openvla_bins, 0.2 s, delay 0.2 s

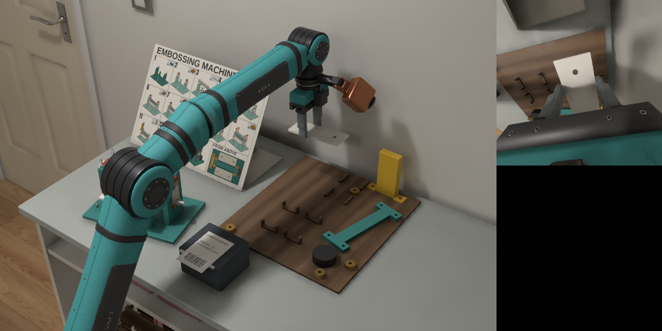R 160 -98 1759, 7 83 55, 61 -47 64, 55. Base. Camera 1117, -3 -81 -58

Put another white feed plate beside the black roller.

95 117 117 125 122 128 105 128 128 128
